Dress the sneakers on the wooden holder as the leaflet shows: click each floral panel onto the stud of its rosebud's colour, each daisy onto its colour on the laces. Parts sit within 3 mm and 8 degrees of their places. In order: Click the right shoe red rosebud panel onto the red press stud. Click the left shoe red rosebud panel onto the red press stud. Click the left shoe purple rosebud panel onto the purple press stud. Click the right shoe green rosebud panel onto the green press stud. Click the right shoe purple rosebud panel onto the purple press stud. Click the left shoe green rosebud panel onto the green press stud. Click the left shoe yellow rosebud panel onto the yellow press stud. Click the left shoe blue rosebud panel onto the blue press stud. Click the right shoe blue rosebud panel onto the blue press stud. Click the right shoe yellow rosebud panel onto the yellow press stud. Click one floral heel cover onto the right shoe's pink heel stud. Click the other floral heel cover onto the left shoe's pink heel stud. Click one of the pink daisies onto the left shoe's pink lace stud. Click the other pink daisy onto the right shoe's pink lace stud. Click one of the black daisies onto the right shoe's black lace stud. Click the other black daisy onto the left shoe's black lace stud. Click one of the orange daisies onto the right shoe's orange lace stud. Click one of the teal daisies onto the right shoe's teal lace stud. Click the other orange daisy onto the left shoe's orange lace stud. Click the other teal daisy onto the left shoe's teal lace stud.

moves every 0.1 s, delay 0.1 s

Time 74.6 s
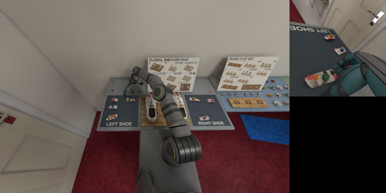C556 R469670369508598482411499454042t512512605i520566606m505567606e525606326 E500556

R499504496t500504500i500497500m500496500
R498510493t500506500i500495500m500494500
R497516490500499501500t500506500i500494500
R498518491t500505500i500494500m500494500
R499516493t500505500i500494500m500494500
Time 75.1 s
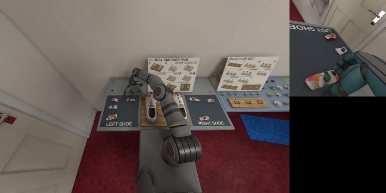C556 R468674367508598482411499454032t513517605i520562606m505562606e526606326 E500556

R500513496t500505500i500493500m500494500
R501508498t500505500i500493500m500494500
Rt500505500i500493500m500494500
Rt500505499i500493499m500494499
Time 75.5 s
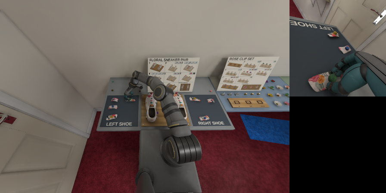C556 R468678365508598482411498454019t513522605i520554606m505555606e526607326 E500556

Rt500506499i500493499m500494499
Rt500501500i500498500m500494500
Rt500503499i500498499m500499499
Rt501508497i499496498m500498498
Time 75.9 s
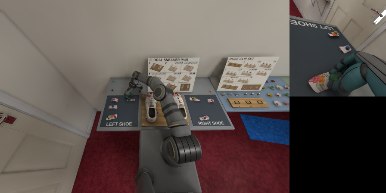C556 R468678365508598482411498454013t512524605i520550606m505550606e526607326 E500556

Rt502514496i499494498m500496497
Rt501511497i499496498m500496498
Rt501509498i499495499
Ri499495498
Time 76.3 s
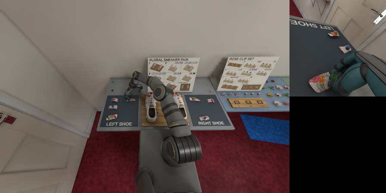C556 R468679365508598482411498454011t513526604i520550605m506550605e526607326 E500556

R501497500500501499500t501509497
R501487501496507497500t501510497
R501475503492514493500
R503461504485524488500i499495498m499495498
